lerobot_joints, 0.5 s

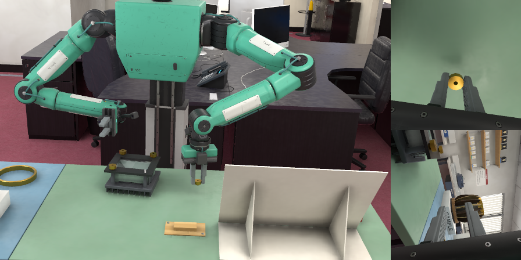R joints 11 48 -99 130 -85 -95 9, 301 -170 126, 100 0 0, 0 0 100, 30. L joints 78 46 -109 109 -108 67 88, 501 218 54, 0 -1 -100, -35 94 0, 23. Torso joints 781. Base. Camera 2004 375 805, -93 -11 -35, -13 99 4
{"right_j1.pos": 11.4, "right_j2.pos": 47.6, "right_j3.pos": -99.0, "right_j4.pos": 129.9, "right_j5.pos": -84.5, "right_j6.pos": -95.2, "right_j7.pos": 8.6, "right_grip.pos": 27, "left_j1.pos": 77.7, "left_j2.pos": 46.1, "left_j3.pos": -108.7, "left_j4.pos": 108.6, "left_j5.pos": -107.9, "left_j6.pos": 67.0, "left_j7.pos": 88.0, "left_grip.pos": 21, "t1.pos": 780.5, "forward.pos": 0.0, "left.pos": 0.0, "turn_left.pos": 0.0}

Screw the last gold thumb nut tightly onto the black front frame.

{"right_j1.pos": 11.4, "right_j2.pos": 47.7, "right_j3.pos": -99.1, "right_j4.pos": 129.9, "right_j5.pos": -84.6, "right_j6.pos": -95.2, "right_j7.pos": 8.6, "right_grip.pos": 27, "left_j1.pos": 79.7, "left_j2.pos": 33.6, "left_j3.pos": -101.3, "left_j4.pos": 105.1, "left_j5.pos": -103.0, "left_j6.pos": 75.8, "left_j7.pos": 131.3, "left_grip.pos": 0, "t1.pos": 780.0, "forward.pos": -0.1, "left.pos": 0.1, "turn_left.pos": 0.0}
